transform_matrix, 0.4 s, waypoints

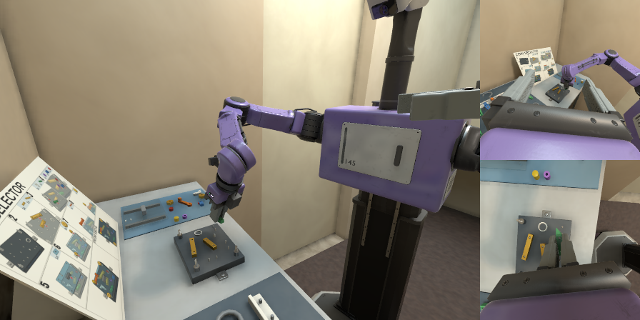R 506 -254 80, 2 -42 -91, -100 -8 1, 11. L 446 145 401, 39 -92 -9, -92 -39 -3, 94. Base. Camera 822 230 429, -61 -73 -31, -76 65 -2
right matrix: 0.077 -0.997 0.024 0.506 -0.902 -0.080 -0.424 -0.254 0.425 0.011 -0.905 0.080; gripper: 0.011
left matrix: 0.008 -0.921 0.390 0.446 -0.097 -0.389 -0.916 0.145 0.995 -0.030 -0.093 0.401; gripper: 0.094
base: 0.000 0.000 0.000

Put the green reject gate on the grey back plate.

right matrix: -0.299 -0.943 -0.145 0.518 -0.852 0.332 -0.404 -0.198 0.429 0.002 -0.903 0.072; gripper: 0.000
left matrix: 0.008 -0.921 0.389 0.446 -0.097 -0.388 -0.917 0.145 0.995 -0.030 -0.092 0.402
